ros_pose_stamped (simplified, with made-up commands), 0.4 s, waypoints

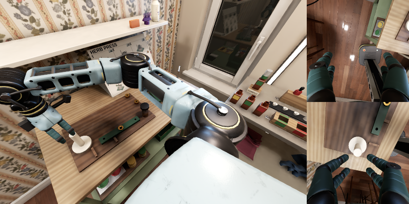R 498 -60 151, 0 0 -100, -100 -4 0, 40, tips 19 -28 131, 19 28 131, -19 28 131, -19 -28 131. L 387 241 245, 0 0 -100, 0 -100 0, 112, tips 19 66 131, 19 -66 131, -19 -66 131, -19 66 131. Base. Head -56 47. Camera 99 -65 550, 38 -57 -73, -83 -56 0
right_pose: {position: {x: 0.4981, y: -0.0599, z: 0.1513}, orientation: {x: 0.721, y: -0.693, z: 0.000, w: 0.002}}
right_gripper: {position: 0.0403}
right_thumb: {thumb_x: 0.0186, thumb_y: -0.0283, thumb_z: 0.1311}
right_index: {index_x: 0.0186, index_y: 0.0282, index_z: 0.1310}
right_middle: {middle_x: -0.0186, middle_y: 0.0280, middle_z: 0.1310}
right_ring: {ring_x: -0.0186, ring_y: -0.0276, ring_z: 0.1310}
left_pose: {position: {x: 0.3867, y: 0.2411, z: 0.2454}, orientation: {x: -1.000, y: 0.000, z: 0.001, w: 0.000}}
left_gripper: {position: 0.1117}
left_thumb: {thumb_x: 0.0186, thumb_y: 0.0661, thumb_z: 0.1310}
left_index: {index_x: 0.0186, index_y: -0.0661, index_z: 0.1310}
left_middle: {middle_x: -0.0186, middle_y: -0.0661, middle_z: 0.1310}
left_ring: {ring_x: -0.0186, ring_y: 0.0661, ring_z: 0.1310}
base: {forward: 0.0000, left: 0.0000, turn_left: 0.000}
head: {pan: -0.975, tilt: 0.812}

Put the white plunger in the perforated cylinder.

right_pose: {position: {x: 0.4984, y: -0.0589, z: 0.1140}, orientation: {x: 0.721, y: -0.693, z: 0.001, w: 0.002}}
right_gripper: {position: 0.0388}
right_thumb: {thumb_x: 0.0186, thumb_y: -0.0253, thumb_z: 0.1311}
right_index: {index_x: 0.0186, index_y: 0.0253, index_z: 0.1310}
right_middle: {middle_x: -0.0186, middle_y: 0.0250, middle_z: 0.1310}
right_ring: {ring_x: -0.0186, ring_y: -0.0248, ring_z: 0.1310}
left_pose: {position: {x: 0.3868, y: 0.2410, z: 0.2454}, orientation: {x: -1.000, y: 0.000, z: 0.001, w: 0.001}}
base: {forward: -0.0002, left: 0.0002, turn_left: 0.000}
